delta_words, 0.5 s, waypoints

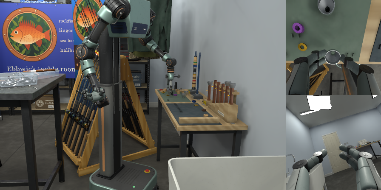R -262 269 1248, -9 -45 -89, -96 28 -5, 31, tips 0 -25 145, 12 23 147, -12 23 147. L 236 420 2047, 0 100 0, 3 0 -100, 33, tips 0 25 145, 12 -24 147, -12 -26 146. Base. Camera 496, 0 22 97, 100 -1 0

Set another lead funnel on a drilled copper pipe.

R near 1 tipaway 0 open 1i500500500m500500500 L right 110 up 62 near 148 tipnear 2 cw 20 tipleft 1 close 15t500489497i500508498m500509498 B500500500
